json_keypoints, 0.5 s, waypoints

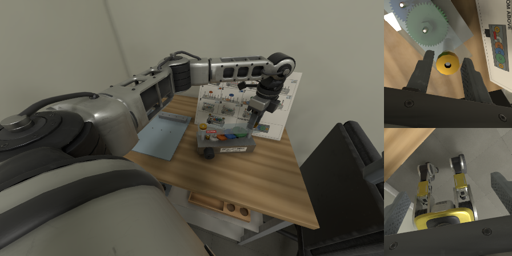R 300 -100 324, 0 0 -100, 0 -100 0, 110. L 539 156 132, 0 0 -100, 100 -6 0, 38. Base. Head 45 43. Camera 99 59 459, 52 52 -68, 71 -71 0
{"right": {"points": [299.7, -99.8, 443.7, 299.8, -34.6, 323.8, 299.7, -164.6, 323.6]}, "left": {"points": [539.1, 156.8, 252.1, 568.1, 154.7, 132.1, 510.4, 157.9, 132.0]}, "base": [0.0, 0.0, 0.000], "head": [0.786, 0.749]}

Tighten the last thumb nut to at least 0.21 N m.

{"left": {"points": [539.8, 156.2, 252.1, 566.9, 165.3, 132.1, 512.2, 147.1, 132.2]}, "head": [0.784, 0.749]}
